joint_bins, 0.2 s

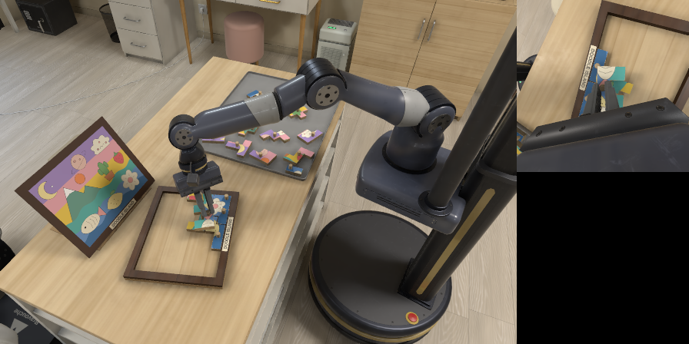R joints -48 72 26 20 88 75, 437 530 887, -32 16 -93, 49 87 -2, 10. Torso joints 476. Base. Camera 3 943 1645, 38 -58 -72, -84 -55 0

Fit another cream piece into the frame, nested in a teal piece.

117 131 127 131 111 164 0 128 128 128 128
